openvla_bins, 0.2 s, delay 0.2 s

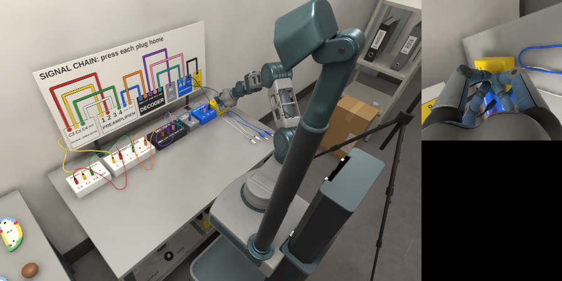R 58 -216 1523, -41 16 90, -31 90 -30, 9, tips 0 -16 155, 9 0 152, 0 12 153, -15 0 155. Base. Camera 965, 6 -72 -70

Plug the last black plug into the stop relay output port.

136 131 115 127 128 128 55 128 128 128 128 128 128 128 129 128 127 128 128 128 128 128
